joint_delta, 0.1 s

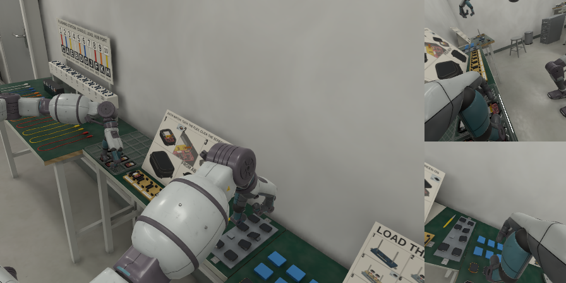R joints 123 73 -68 94 78 -75 21, 787 -515 278, 0 1 -100, 100 0 0, 22, tips 24 29 133, 25 87 135, 8 55 93. L joints 92 65 -61 99 113 -75 -47, 642 302 10, -25 -5 -97, -21 98 0, 24, tips 24 -27 133, 25 -88 135, 9 -54 93. Torso joints 290. Base. Camera 302 -979 868, 51 71 -49, 83 -55 8

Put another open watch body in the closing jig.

R500499500499500500500501t500500500i500500500m500499500 L499500499499499501499493t500495500i500505500m500500500 B500500500
